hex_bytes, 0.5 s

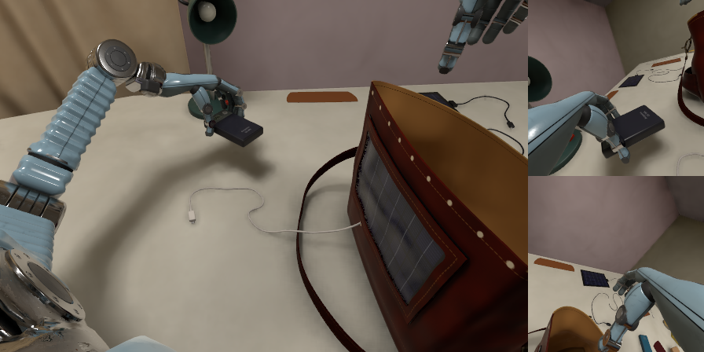R 262 139 400, -3 100 5, 60 -2 80, 104, tips 16 29 126, 25 149 128, 6 150 127, -11 150 122, -27 152 106. L -93 364 565, 28 94 -20, -69 5 -72, 71, tips 16 -46 128, 24 -134 128, 6 -132 128, -11 -131 123, -27 -130 106. Camera 495, 0 69 72, 100 0 0

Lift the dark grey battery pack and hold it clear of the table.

CF553781474AA348F7073800800800800800800800800800800800800800800800C4880E54C729822A717CB800800800800800800800800800800800800800800800
